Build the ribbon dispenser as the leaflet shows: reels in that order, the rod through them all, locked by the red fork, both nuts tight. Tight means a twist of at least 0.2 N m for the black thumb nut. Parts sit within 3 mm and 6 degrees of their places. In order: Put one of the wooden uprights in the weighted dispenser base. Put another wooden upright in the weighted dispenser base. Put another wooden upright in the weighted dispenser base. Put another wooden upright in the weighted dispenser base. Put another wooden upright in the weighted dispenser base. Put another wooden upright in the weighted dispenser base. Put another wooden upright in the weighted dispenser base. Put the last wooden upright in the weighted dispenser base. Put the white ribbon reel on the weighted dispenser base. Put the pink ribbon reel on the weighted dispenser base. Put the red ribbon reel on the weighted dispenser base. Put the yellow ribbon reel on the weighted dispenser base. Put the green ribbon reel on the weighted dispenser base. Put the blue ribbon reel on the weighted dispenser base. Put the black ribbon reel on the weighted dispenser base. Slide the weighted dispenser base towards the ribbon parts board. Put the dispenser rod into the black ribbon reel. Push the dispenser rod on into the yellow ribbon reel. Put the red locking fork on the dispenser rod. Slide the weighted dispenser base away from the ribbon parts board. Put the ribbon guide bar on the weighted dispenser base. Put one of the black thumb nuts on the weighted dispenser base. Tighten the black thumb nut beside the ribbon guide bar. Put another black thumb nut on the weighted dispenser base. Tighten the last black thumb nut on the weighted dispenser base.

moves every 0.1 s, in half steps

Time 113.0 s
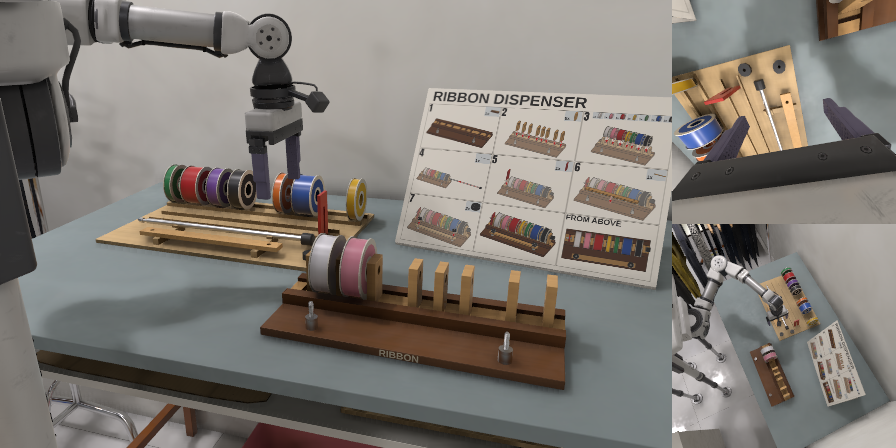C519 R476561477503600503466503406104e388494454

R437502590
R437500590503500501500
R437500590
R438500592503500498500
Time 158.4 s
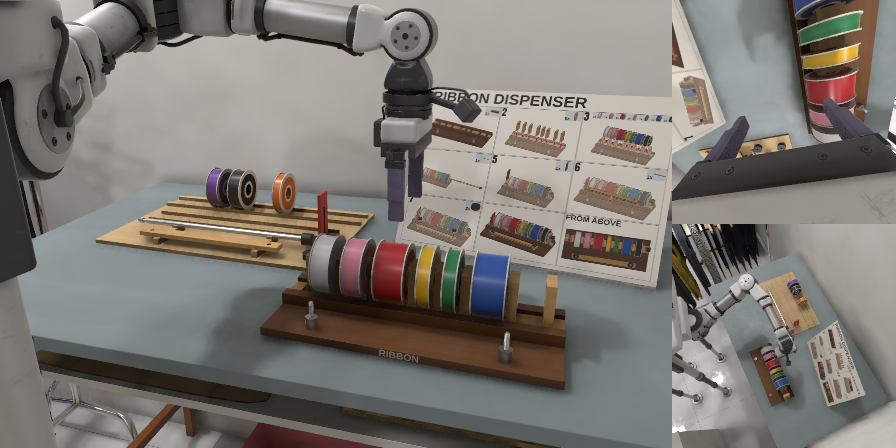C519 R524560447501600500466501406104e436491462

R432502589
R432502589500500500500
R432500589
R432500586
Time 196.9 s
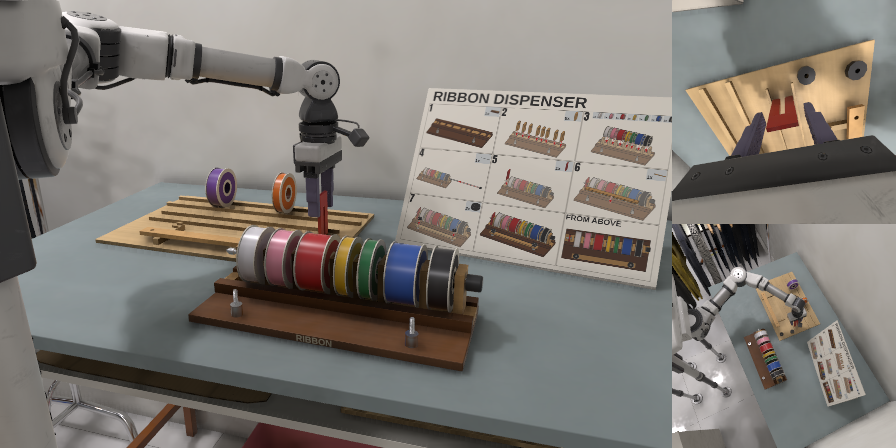C519 R493579500502600500465500406054e412506464

hold
hold
hold
hold
hold
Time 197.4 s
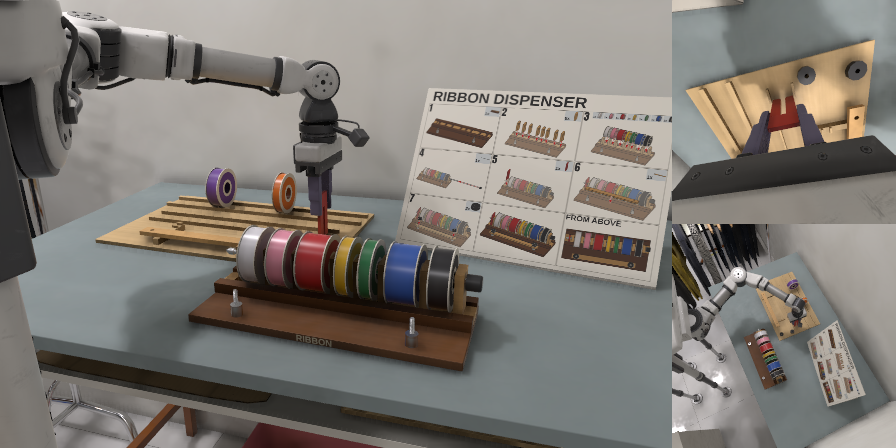C519 R493579500502600500465500406035e412506464

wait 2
R500498500500500500493
R500482500500500500504
R498462501
R498436501
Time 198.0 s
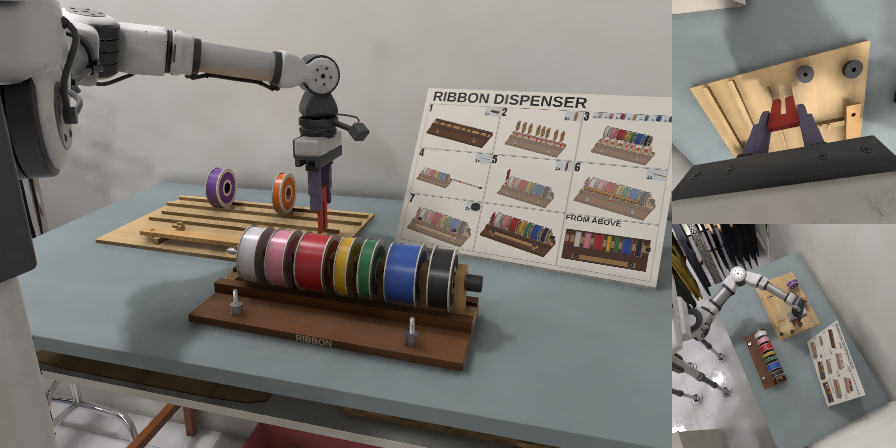C519 R493575500502600500465500406035e411504464

R500414500
R495402491
R487404478
R473424451
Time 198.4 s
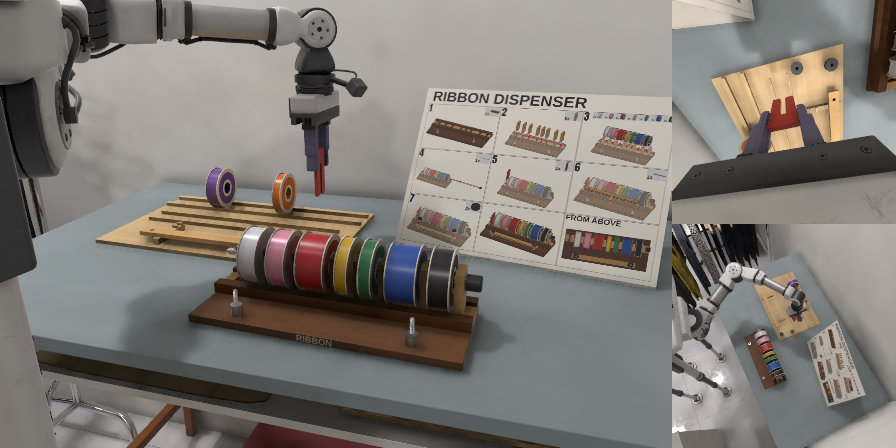C519 R492556498502600500465501406035e409494461

R460448428
R452474414
R449492409
R449500405e431504473
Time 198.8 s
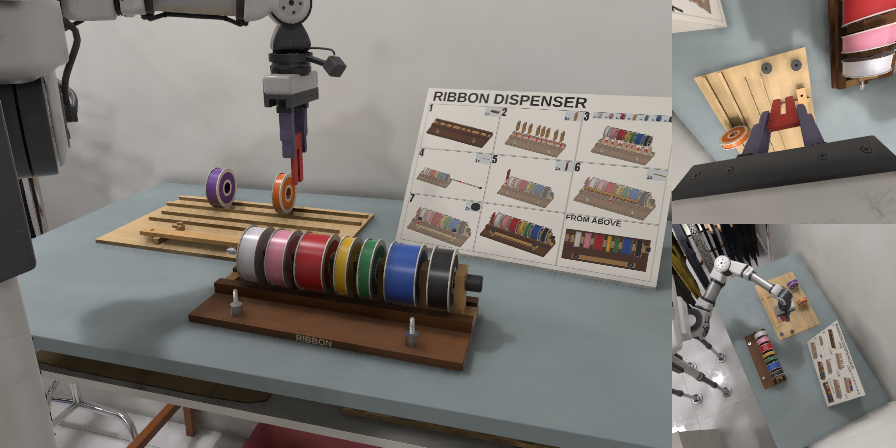C519 R482549481501600501465501406035e396487455

R449500405e430522476
R449500405e433518472
R447502406497498499500
R450506407
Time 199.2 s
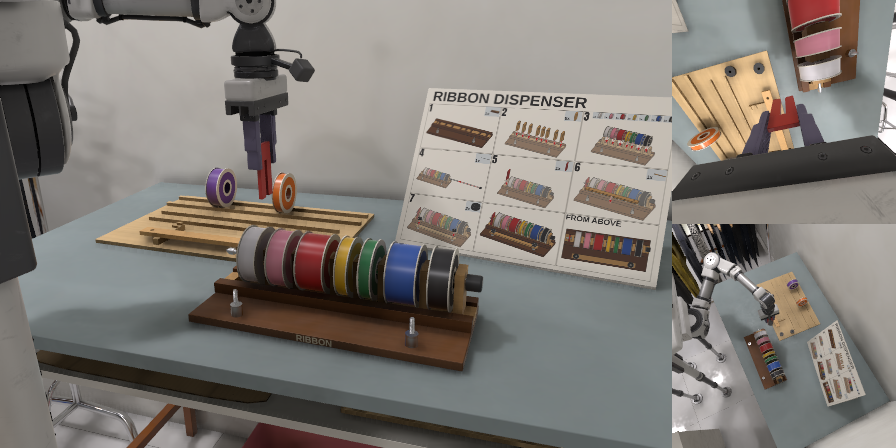C519 R471549460502600500466501406035e381489449

R453514412
R464534435
R480554463
R493552483
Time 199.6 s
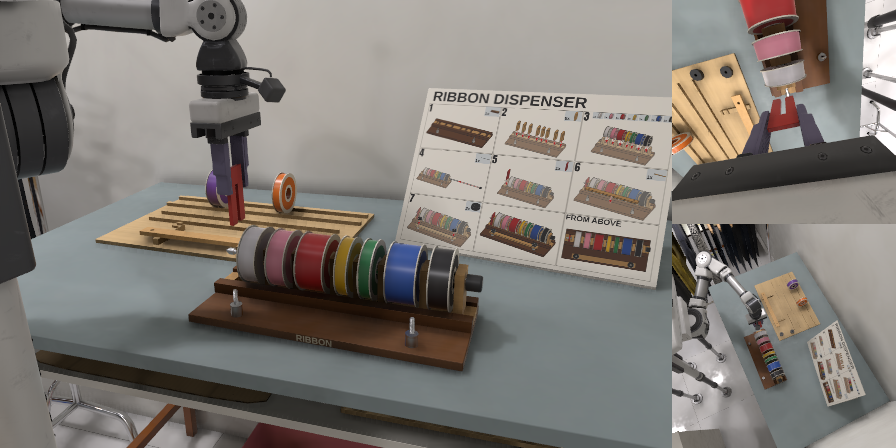C519 R463556447501600500466500406035e373491444

R499536494
R500518500
R500510500
R500506500
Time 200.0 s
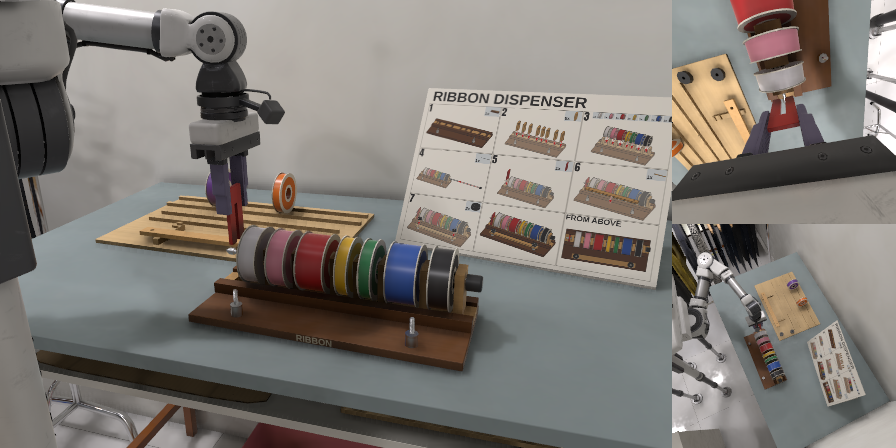C519 R463561446501600499466500406035e373493444

hold
hold
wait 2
R500502500
R499506498501502502500
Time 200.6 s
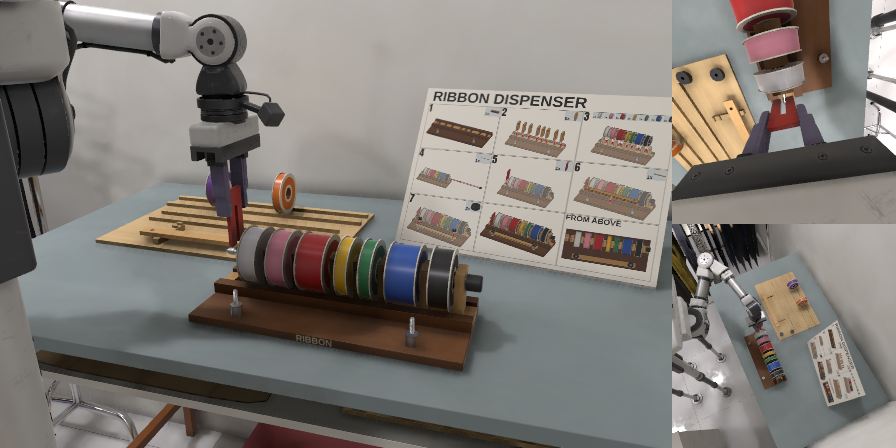C519 R463562446501600499466500406035e373493445

R498510497
R499512498
R499512498
R502510499
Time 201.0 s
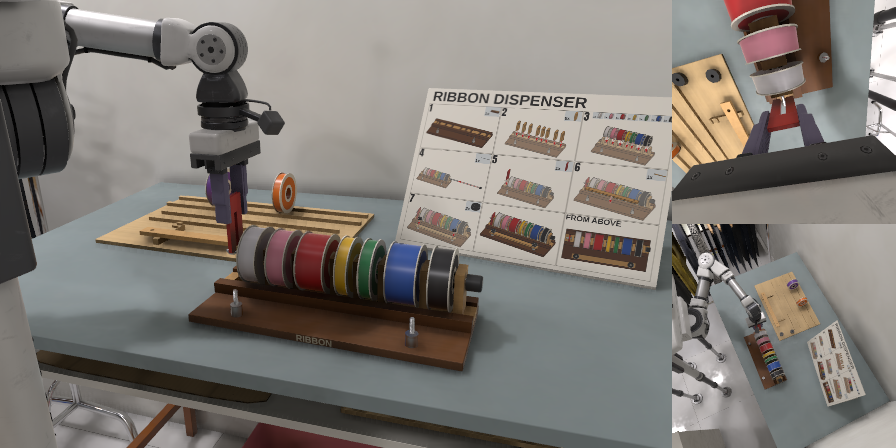C519 R463564445501600500465500406035e374494445

R502510499
R500512500
R500512500
R500512500
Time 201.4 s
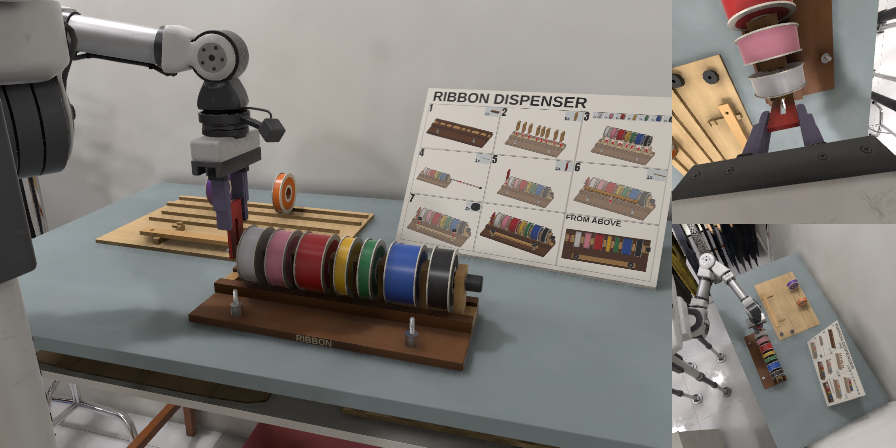C519 R463566445501600500465500406035e374495446

R500512500
R500512500
R500510500
R500510500
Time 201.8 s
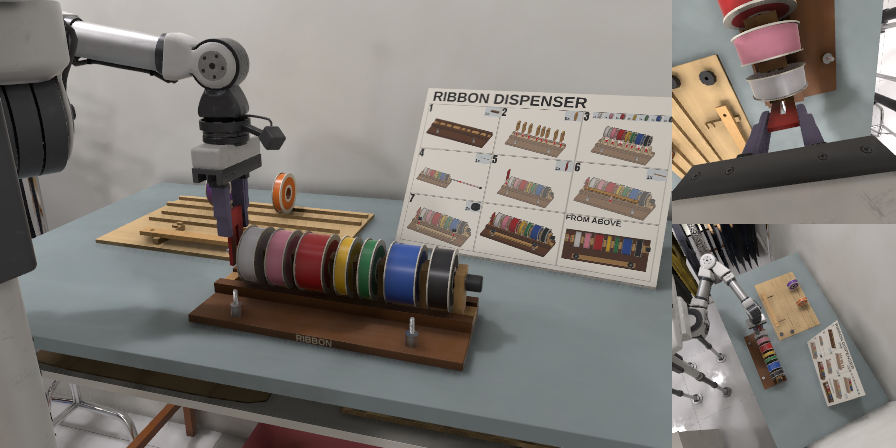C519 R463569445501600500465500406035e374496446

R498510501
R498512501
R500512500
R500512500
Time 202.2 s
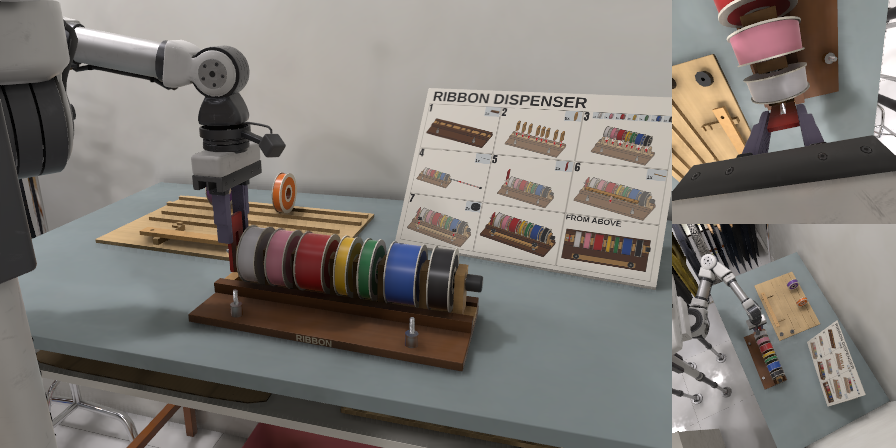C519 R463571446501600500465500406035e374497447

R500510500
R500510500
R500512500
R500512500
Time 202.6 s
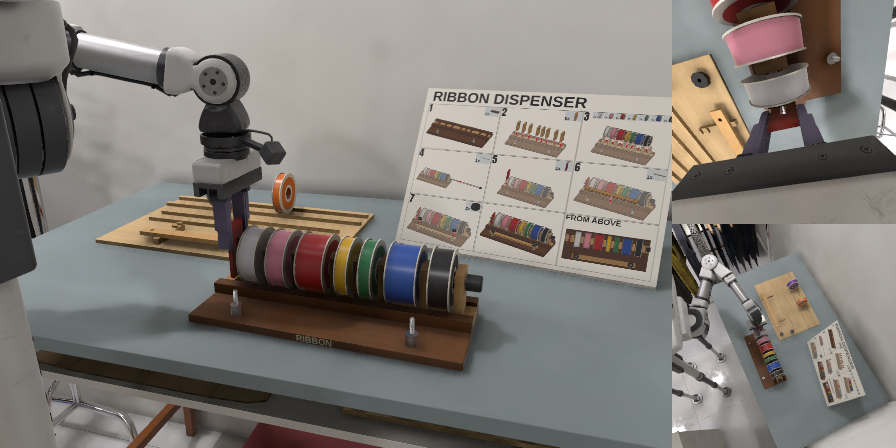C519 R463574446501600500465500406035e374498447

R500510500
R500512500
R500516500
R500512500
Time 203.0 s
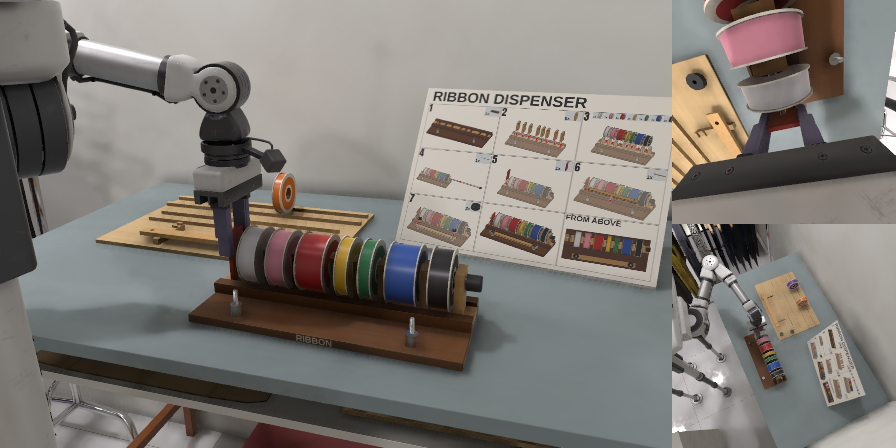C519 R463577446501600500465500406035e375500448

R500510500
R500510500
R500508500
R500504500
hold
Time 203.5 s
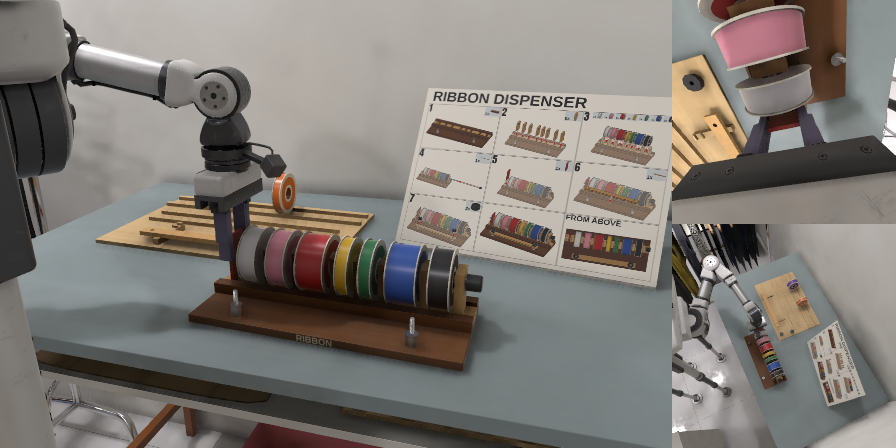C519 R463578446501600500465500406035e375501448

hold
R500500500
hold
hold
hold
R500500500500500500517
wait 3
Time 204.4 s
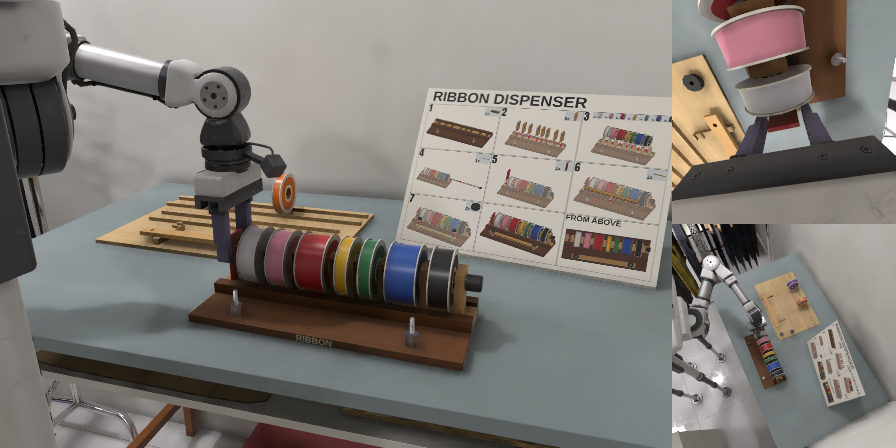C519 R463578446501600500465500406052e375501448

hold
hold
R495500503
R481500507499500498500
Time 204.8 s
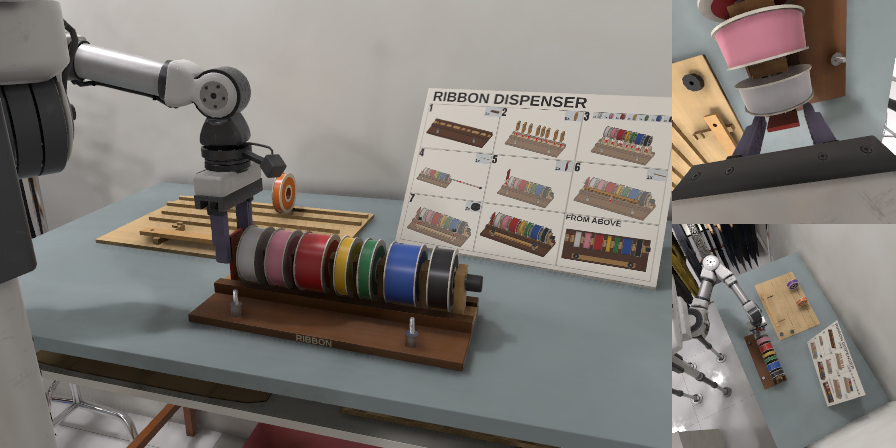C519 R463578446501600500465500406052e375501448

R468504512499498494500
R458514515498498489500
R461528513496500486500
R476542507495500487500
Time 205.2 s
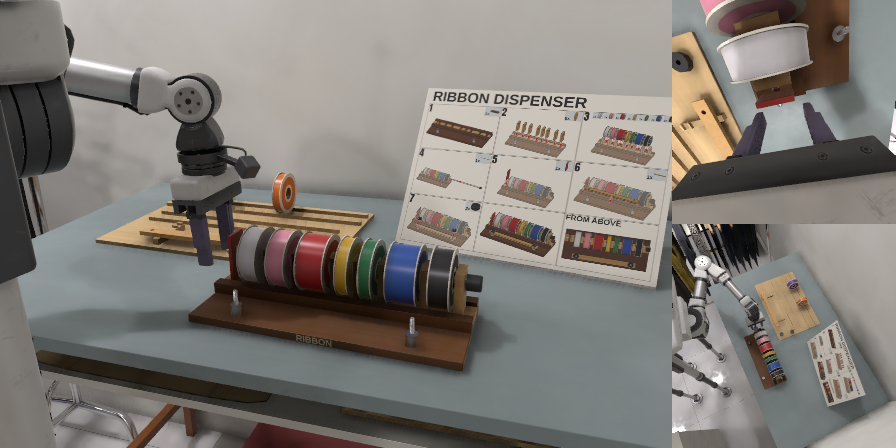C519 R455581449508600498466501406052e363504439

R492548502497500490500
R500538500499500494500
R502524499498500497500
R502514499
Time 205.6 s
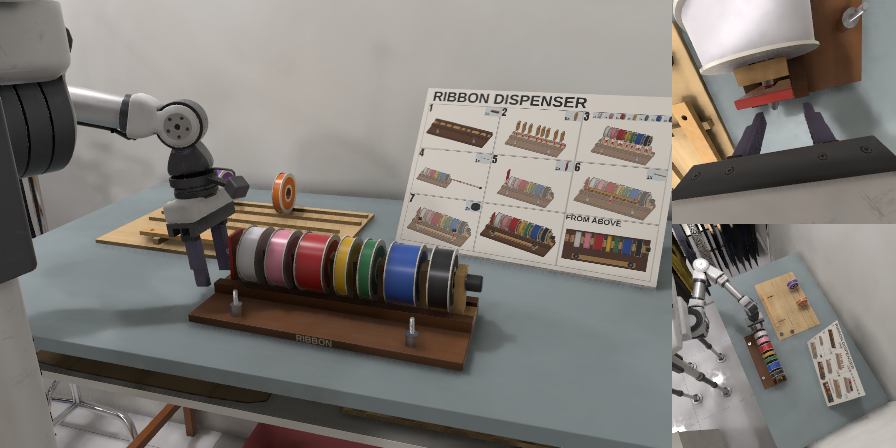C519 R454589449513599496466501406052e360511437

R500508500
R500504500
hold
hold
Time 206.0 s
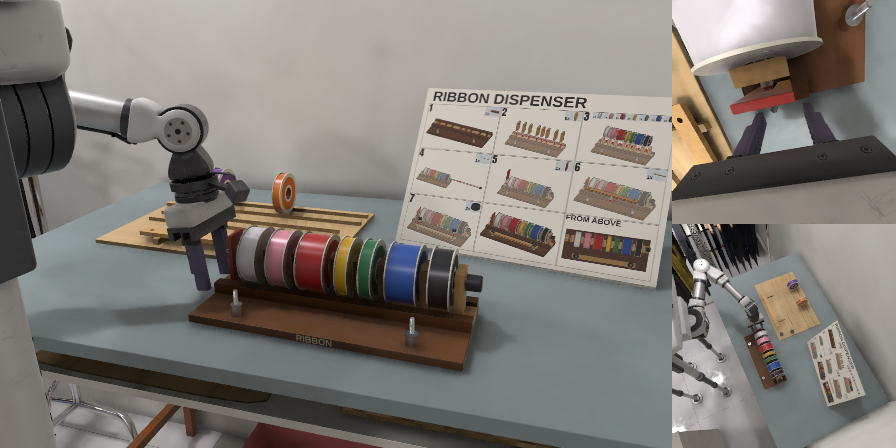C519 R454590449513599496466500406052e360511437

R508500498
R515500494
R519500493
R521500492
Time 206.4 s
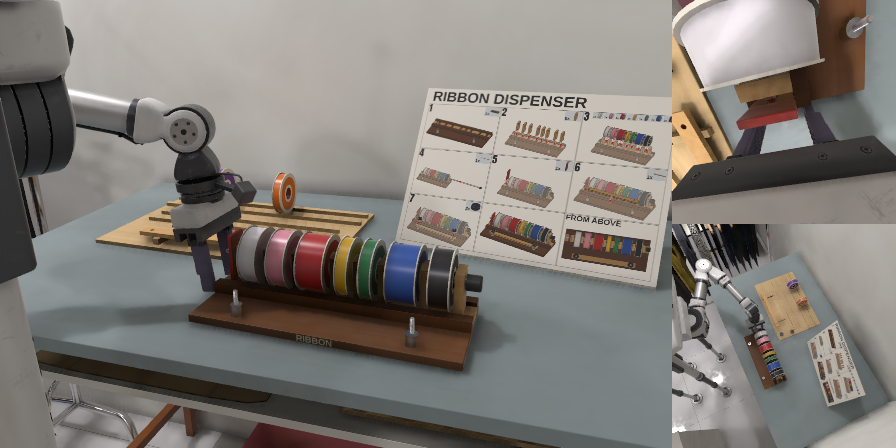C519 R456590448512599496466500406052e362512439

R529500490
R541500483
R547500482
R547498482
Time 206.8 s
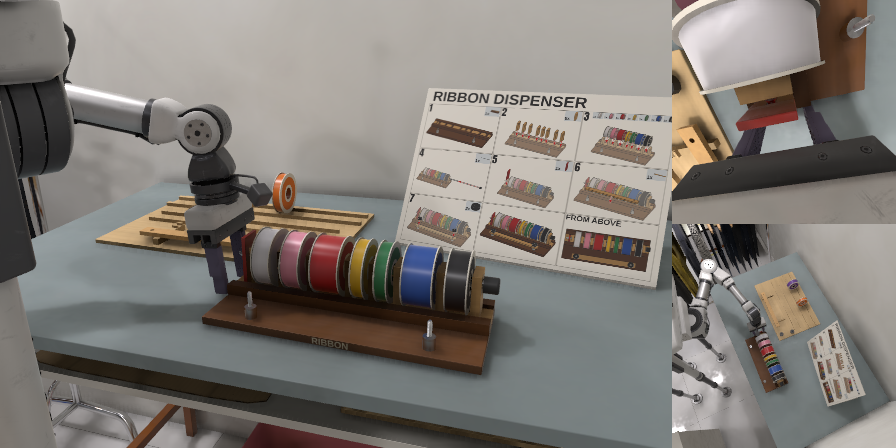C519 R462590446511599496466500406052e368512444

R547498482
R547500482
R545500483
R545500483
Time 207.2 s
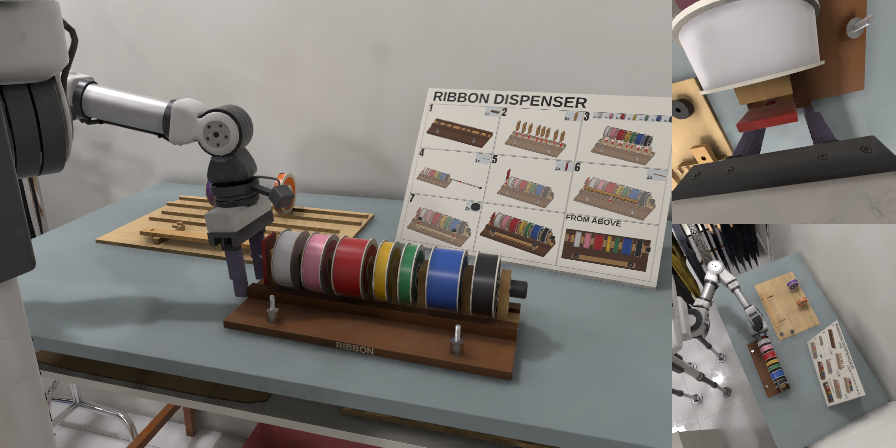C519 R470590443511599496466500406052e375513450

R545500483
R545500483
R544500481
R547500482499500494500
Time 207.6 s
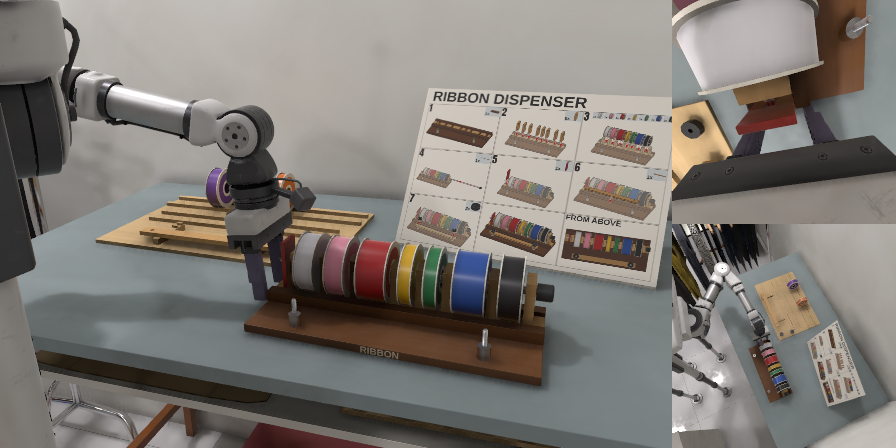C519 R477590440511599496466500406052e383514455

R547500482
R542498485e534518519
R519498493
R497500499
